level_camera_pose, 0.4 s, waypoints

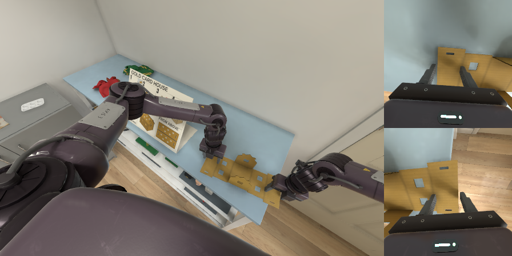R 355 660 168, -9 100 4, 89 10 -44, 60. L 96 657 329, 5 100 -2, 90 -6 -43, 60. Base. Camera 1471, 0 78 62, 100 0 0
R589665292491600504589510456060 L524664332505600498590494457060 B500500500

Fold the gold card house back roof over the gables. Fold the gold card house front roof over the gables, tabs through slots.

R587665293491599504589510456060 L525664331505600498590495457060
